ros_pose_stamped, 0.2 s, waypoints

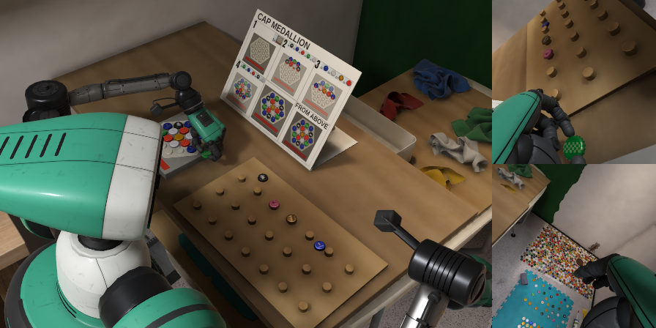R 409 -422 1225, 0 0 -100, 100 0 0, 96, tips 15 -12 123, 21 106 124, 4 106 125, -13 107 122, -28 104 102. L 459 350 895, 0 2 -100, -22 97 2, 12, tips 17 -27 107, 18 -65 108, 7 -44 67, -10 -41 59, -22 -41 54. Base. Camera -70 -586 1914, 41 58 -70, 82 -57 0
right_pose: {position: {x: 0.4090, y: -0.4219, z: 1.2250}, orientation: {x: -0.707, y: -0.707, z: -0.002, w: 0.000}}
right_gripper: {position: 0.0960}
right_thumb: {thumb_x: 0.0149, thumb_y: -0.0120, thumb_z: 0.1231}
right_index: {index_x: 0.0211, index_y: 0.1056, index_z: 0.1242}
right_middle: {middle_x: 0.0039, middle_y: 0.1063, middle_z: 0.1253}
right_ring: {ring_x: -0.0125, ring_y: 0.1067, ring_z: 0.1216}
right_little: {little_x: -0.0282, little_y: 0.1044, little_z: 0.1022}
left_pose: {position: {x: 0.4594, y: 0.3497, z: 0.8951}, orientation: {x: -0.112, y: 0.994, z: 0.009, w: 0.000}}
left_gripper: {position: 0.0125}
left_thumb: {thumb_x: 0.0173, thumb_y: -0.0268, thumb_z: 0.1071}
left_index: {index_x: 0.0179, index_y: -0.0650, index_z: 0.1084}
left_middle: {middle_x: 0.0065, middle_y: -0.0436, middle_z: 0.0670}
left_ring: {ring_x: -0.0099, ring_y: -0.0411, ring_z: 0.0591}
left_little: {little_x: -0.0217, little_y: -0.0406, little_z: 0.0536}
base: {forward: 0.0000, left: 0.0000, turn_left: 0.000}

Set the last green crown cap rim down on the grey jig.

right_pose: {position: {x: 0.4090, y: -0.4218, z: 1.2251}, orientation: {x: -0.707, y: -0.707, z: -0.002, w: 0.000}}
left_pose: {position: {x: 0.4300, y: 0.3949, z: 0.8947}, orientation: {x: -0.112, y: 0.994, z: 0.010, w: -0.003}}
left_gripper: {position: 0.0000}
left_thumb: {thumb_x: 0.0174, thumb_y: -0.0301, thumb_z: 0.1049}
left_index: {index_x: 0.0187, index_y: -0.0597, index_z: 0.1062}
left_middle: {middle_x: 0.0065, middle_y: -0.0436, middle_z: 0.0669}
left_ring: {ring_x: -0.0099, ring_y: -0.0412, ring_z: 0.0590}
left_little: {little_x: -0.0214, little_y: -0.0406, little_z: 0.0535}
base: {forward: 0.0001, left: 0.0002, turn_left: 0.000}
